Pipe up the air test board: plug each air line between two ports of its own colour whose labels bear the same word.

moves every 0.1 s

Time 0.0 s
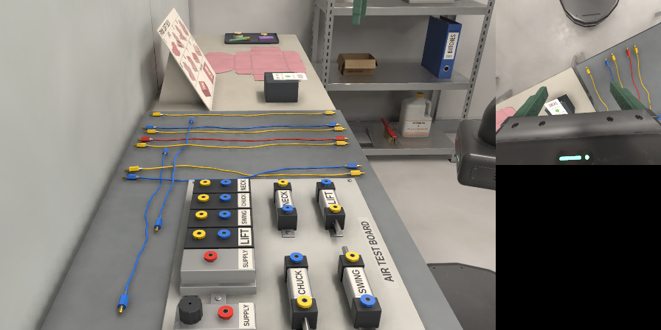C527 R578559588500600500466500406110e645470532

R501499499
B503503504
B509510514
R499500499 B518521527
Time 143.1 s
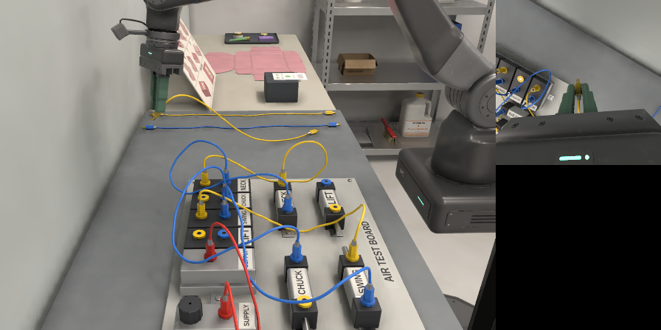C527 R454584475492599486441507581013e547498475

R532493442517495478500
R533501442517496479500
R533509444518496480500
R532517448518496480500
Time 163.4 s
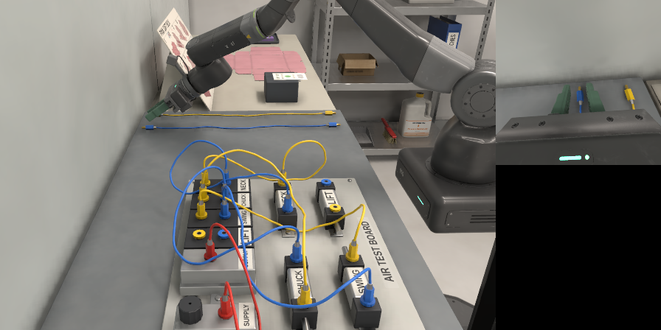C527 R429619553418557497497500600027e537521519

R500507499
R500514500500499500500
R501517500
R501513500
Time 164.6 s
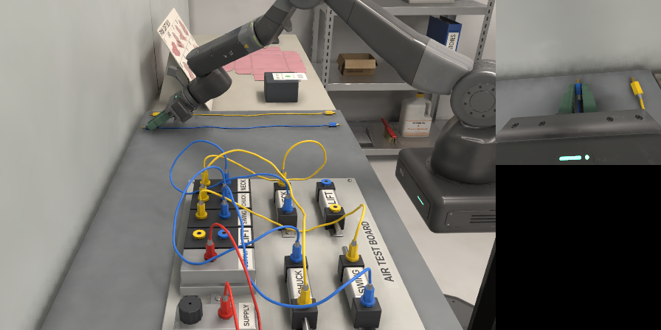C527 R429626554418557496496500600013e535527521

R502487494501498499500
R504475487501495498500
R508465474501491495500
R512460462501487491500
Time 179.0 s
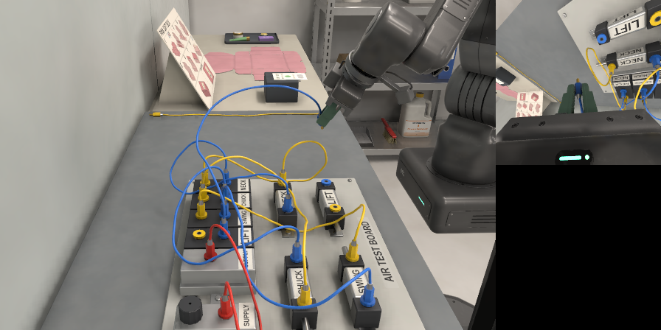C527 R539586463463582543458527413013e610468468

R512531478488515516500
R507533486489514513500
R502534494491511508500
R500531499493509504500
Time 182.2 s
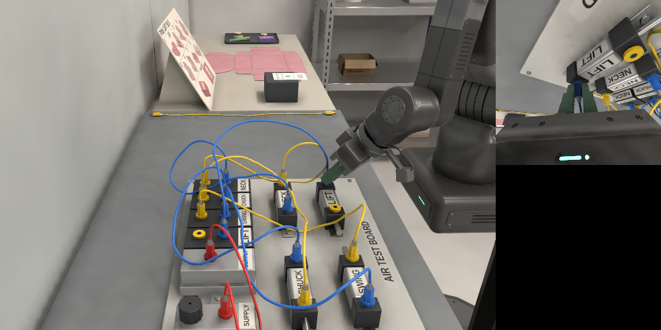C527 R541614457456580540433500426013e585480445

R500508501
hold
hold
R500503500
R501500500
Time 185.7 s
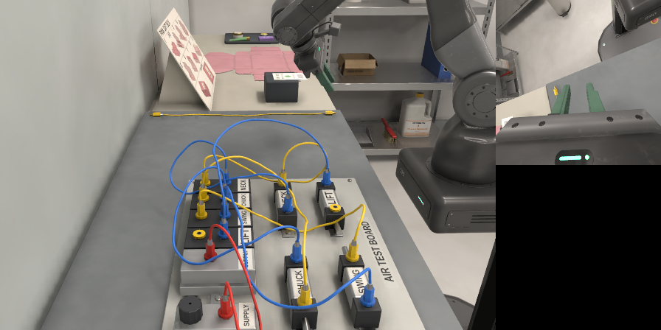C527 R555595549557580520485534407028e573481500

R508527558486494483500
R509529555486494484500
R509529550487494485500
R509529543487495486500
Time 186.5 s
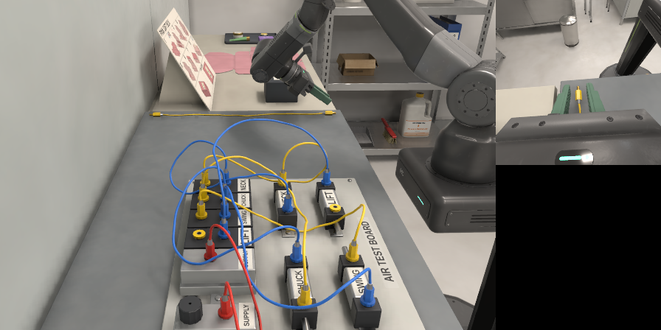C527 R561617583581558504504500400028e551514533

R503507502499499499500
hold
hold
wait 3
R502499498
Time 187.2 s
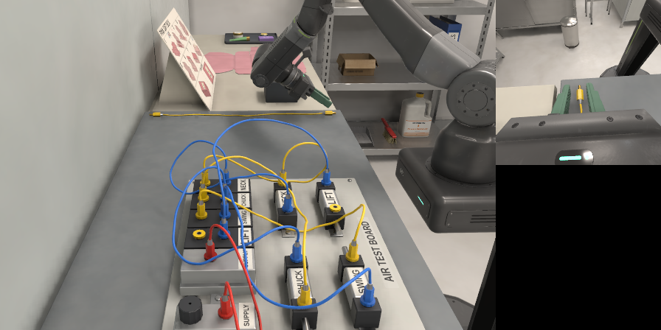C527 R561619583582557504505499400028e551516535

R502499497
hold
hold
hold
R501507500501501500500
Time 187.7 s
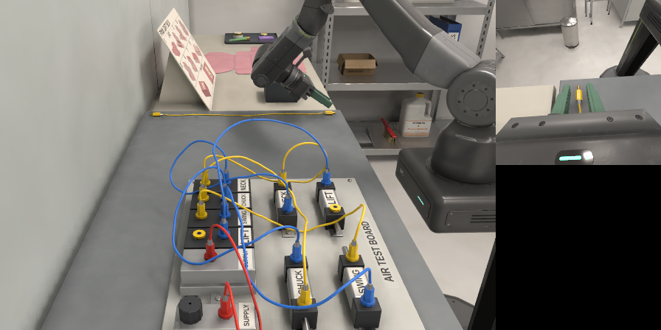C527 R561619583582557504505499400028e551516534

R501515500501502500500
R501517500
R501513499
R501508499
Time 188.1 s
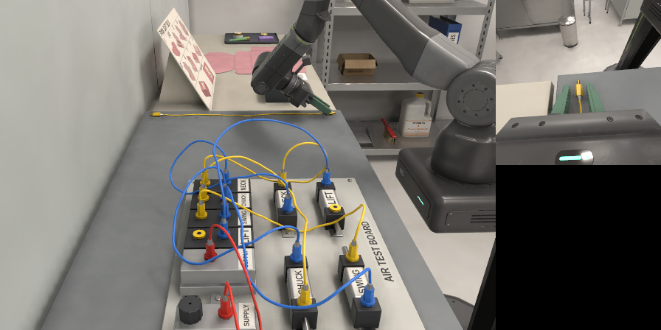C527 R561626583582557503503500400028e549520536

R501503499500500500473
hold
hold
hold
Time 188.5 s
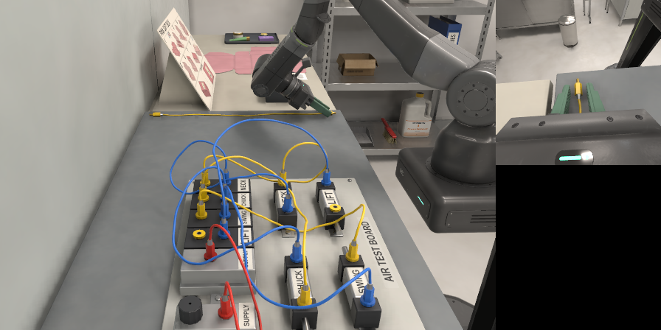C527 R562627583582557503503500400028e548521537

hold
hold
R501497499
R501485499501501500500
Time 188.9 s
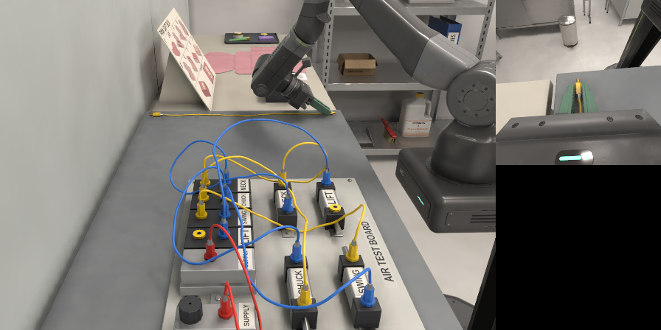C527 R562626583582557503503500400013e548521537

R501470500502502500500
R501454500506504501500
R501442499509506502500
R501436498511508503500
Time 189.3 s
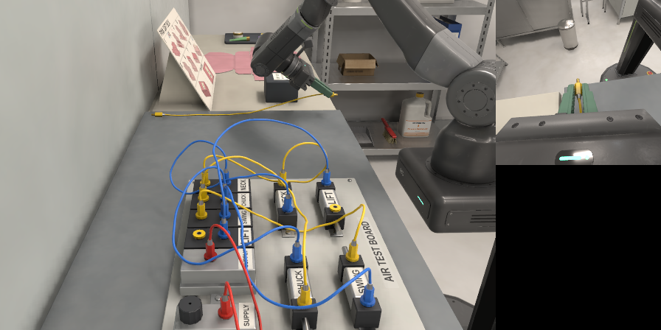C527 R562608583581558503498508400013e555509532

R500434498513510503500
R499434497514510503500
R498435493515510504500
R493439482515510505500
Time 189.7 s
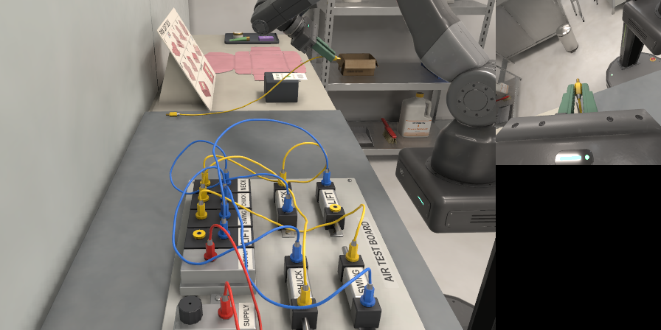C527 R561580582578562504482528405013e566493522

R487446471515510506500
R480461458514511506500
R475476448513511506500
R471487443511510505500
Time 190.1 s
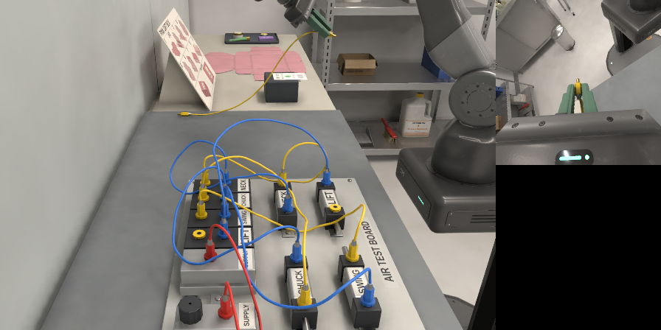C527 R552563565573568506465544417013e573483508

R470493441510510506500
R470497441510510506500
R470500440509509506500
R470502439509509506500
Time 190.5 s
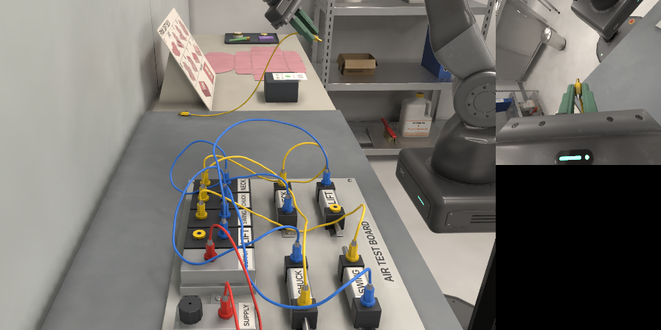C527 R539561540568573508451553431013e573480495

R471502440509509507500
R471503440509509507500
R471503440509509507500
R470503440509509507500
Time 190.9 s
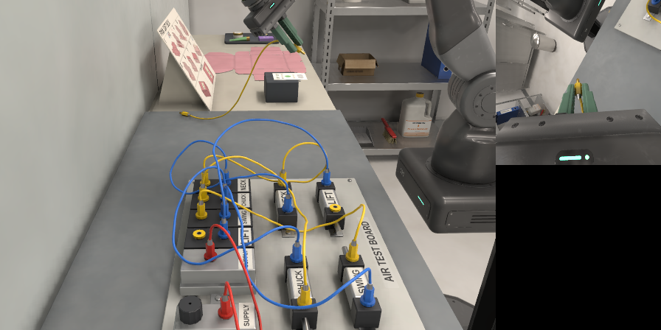C527 R527562514561578510438556446013e572480484

R471502440509509508500
R471503439509509508500
R471503439509509508500
R470503440509509509500
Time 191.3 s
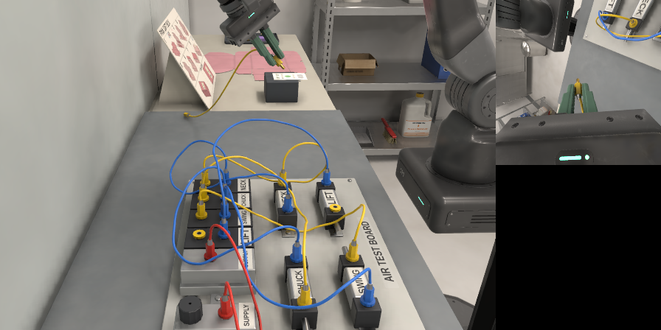C527 R514562488554583515425555463013e569481473

R471503441510509510500
R471503441510509510500
R471504440510509510500
R471506441511510511500
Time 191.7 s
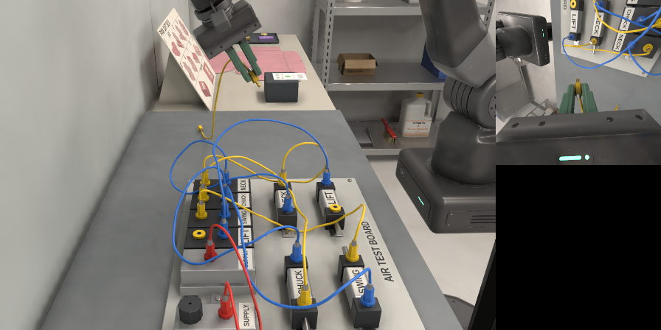C527 R501563463544587521414548482013e564486461

R471508441512510512500
R471511442512510513500
R472514442512511513500
R475521444512511514500
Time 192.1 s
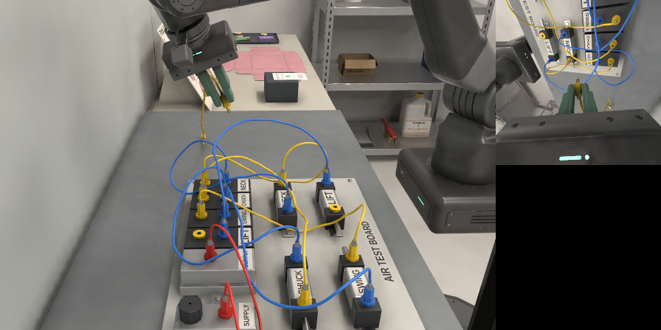C527 R489567437532589531406533504013e557496445

R479529447513511513500
R484538451513510512500
R488545457512509511500
R492548466511508509500
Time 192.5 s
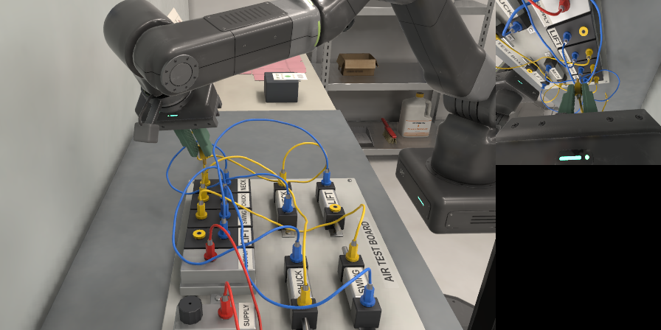C527 R482582415522587544403513523013e550512428

R495547476510507507500
R498542485508506506500
R500535492505504504500
R500525498503502502500
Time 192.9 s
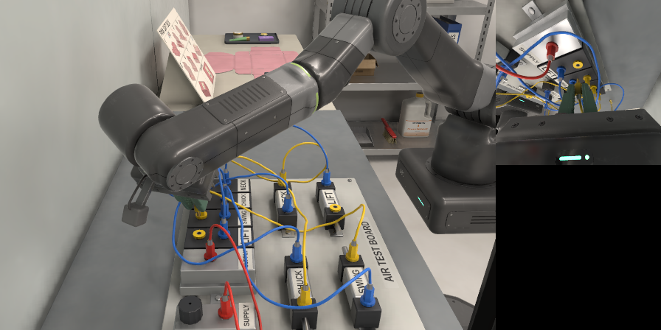C527 R480601407519583553405501532013e547527419

R500516501502501501500
R501507501
hold
R501499501
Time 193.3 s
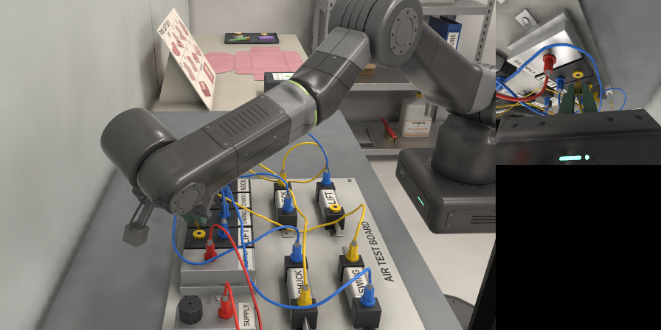C527 R480605407519582554406500533013e546530418

hold
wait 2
R501499502
R501499503
hold
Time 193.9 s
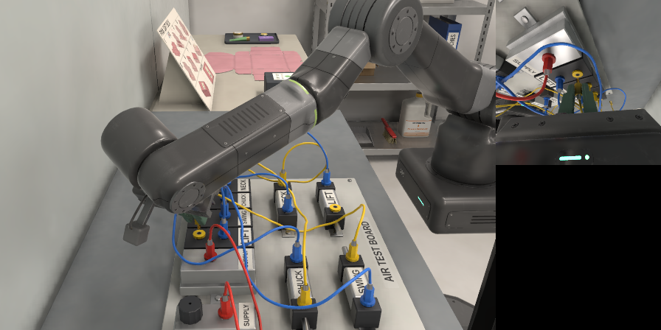C527 R480606408519582554406500533013e546529418

hold
hold
R501502501
R501505500
R501507500
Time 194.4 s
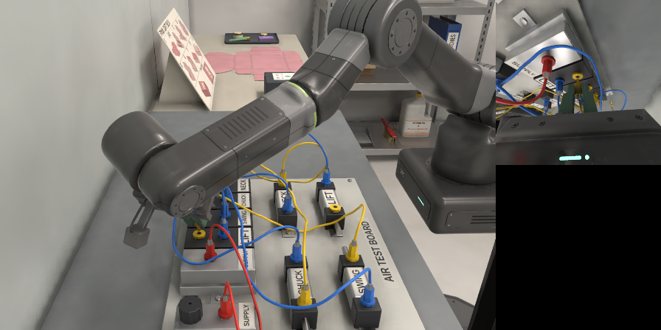C527 R480607408519582554406500533013e546530418

R501507501
R501508501
R501510501
R501513501
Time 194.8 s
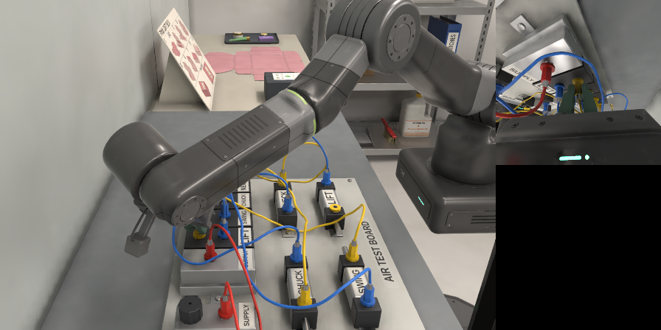C527 R480610408519582555406500533013e545532417

R501515501
R501512501
hold
hold
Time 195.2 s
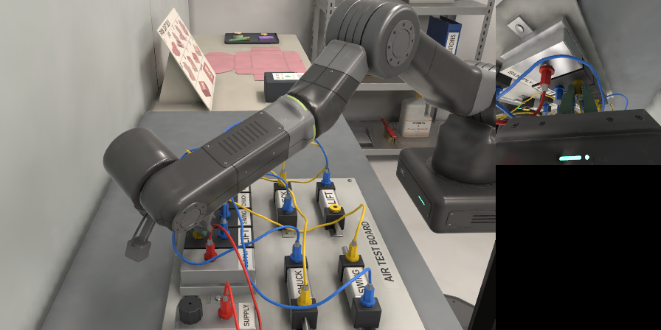C527 R480611408519581556406499533013e545534417

hold
R501505501
R501500501
R501499501
hold
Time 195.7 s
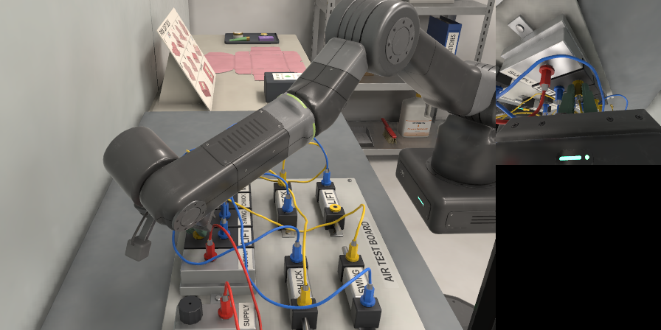C527 R480611408519581555406500533013e545532417

hold
R501499501499500500515
hold
hold
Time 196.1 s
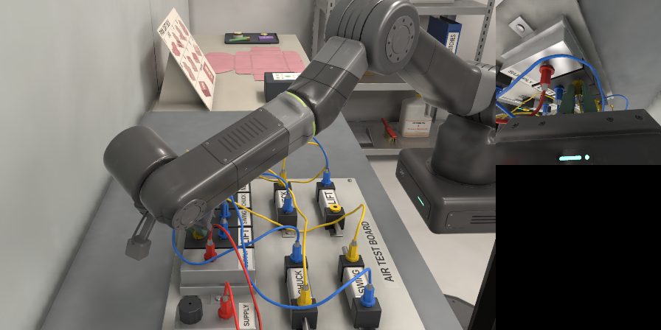C527 R480611408519582555406500533013e545532417

hold
hold
hold
R500492497499500501500
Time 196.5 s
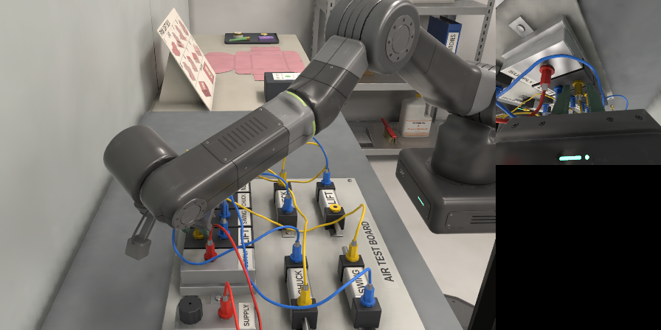C527 R480611408519582554406500533028e545532417

R498481491499498502500
R497466489498492500500
R498452493497484496500
R499441498497477493500
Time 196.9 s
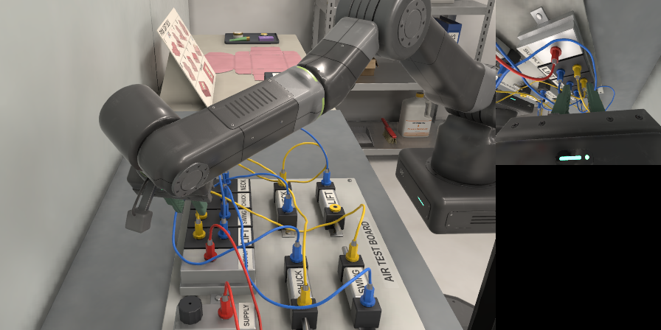C527 R478595404512583554401504517028e548527417

R501438502497471490500
R501438506496469489500
R501438510496469488500
R500446520496469486500
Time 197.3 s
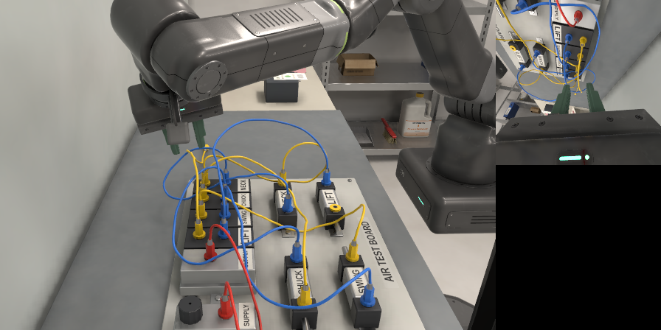C527 R478568406502585552406520471028e555513422

R498461533497470484500
R496477546498471482500
R495490554499472480500
R495501560500473479500
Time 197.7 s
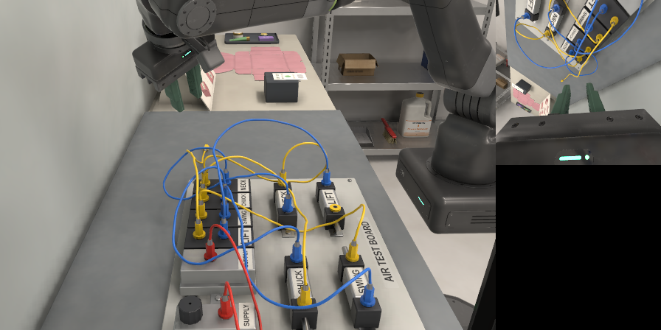C527 R476560427504586551436541435028e557502434

R496509562501474479500
R497515562501474479500
R497519561501475479500
R498522560501475480500
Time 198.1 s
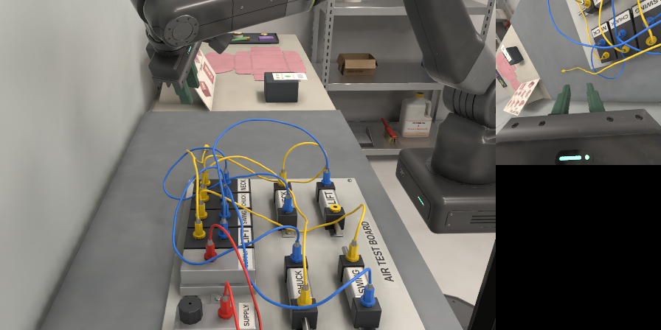C527 R474568453511583555479556420028e554498445

R498525559500475480500
R499526558500475480500
R499529557501475479500
R500531555501474479500
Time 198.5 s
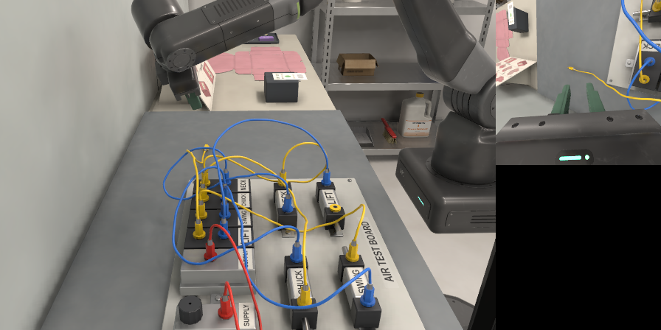C527 R473580478514579560528555421028e550499454

R500533554500473479500
R500532552500473479500
R500533549500473479500
R500534546500472479500
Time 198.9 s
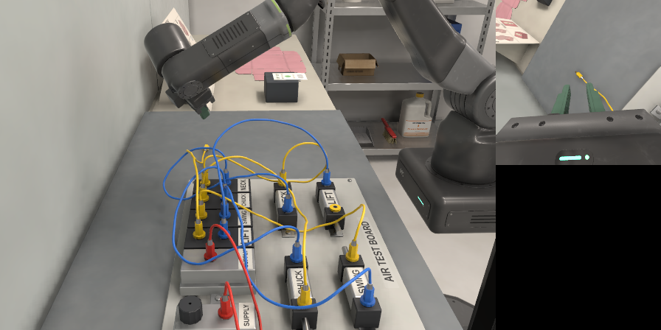C527 R473595500514574565571538441028e544503463

R500535543500472479500
R501534538500474480500
R501533531500476482500
R501530524500479485500
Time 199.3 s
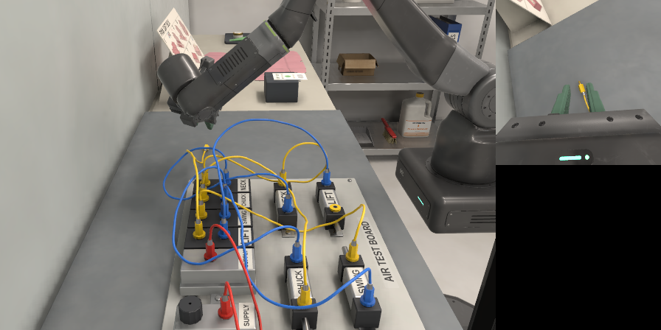C527 R472610515509571570595514474028e538509470

R501526517499482487500
R501521511499487490500
R501517506500491494500
R501511503500495497500
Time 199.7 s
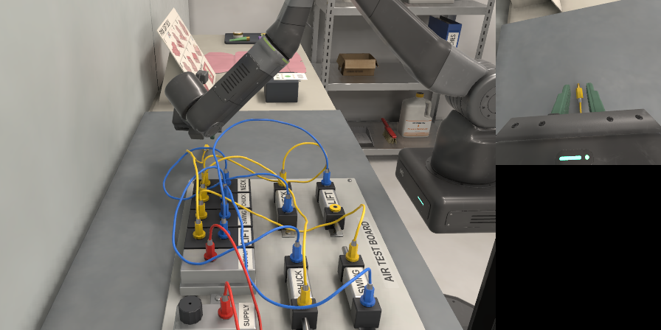C527 R473619520506571571600500491028e534513472

hold
R501500500
R501499499500500500500
hold
hold
